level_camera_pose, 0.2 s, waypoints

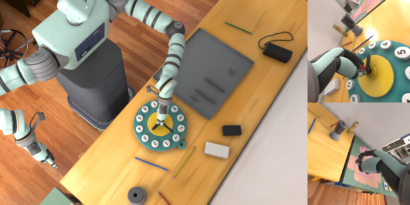R -390 930 172, -4 100 -1, 54 1 -84, 0, tips 28 65 80, 24 92 102, 4 34 54. L 39 1106 379, 0 100 -1, 8 1 100, 11, tips 13 -27 105, 20 -50 105, 6 -50 106. Base. Camera 1198, 1 92 39, 100 -1 0
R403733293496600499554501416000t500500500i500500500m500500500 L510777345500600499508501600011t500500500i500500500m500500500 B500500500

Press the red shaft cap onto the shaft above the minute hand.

Rt500501499i499499500 L510777345500600500508500600013t500501500i500498500m500498500
